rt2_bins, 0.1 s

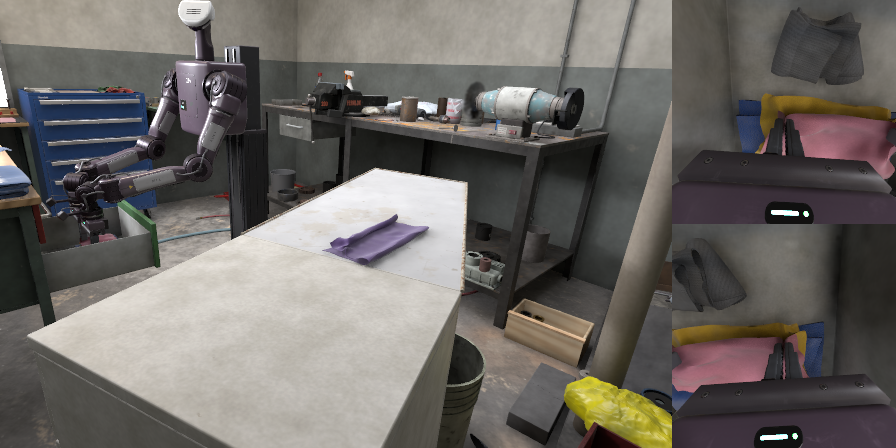R 546 -78 541, 4 0 -100, 1 -100 0, 3. L 544 91 541, 4 0 -100, 1 -100 0, 4. Base. Camera 819 1631 1160, -63 -69 -34, -75 66 4

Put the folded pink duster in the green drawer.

0 129 128 126 128 129 128 252 129 128 126 128 129 128 248 128 128 128
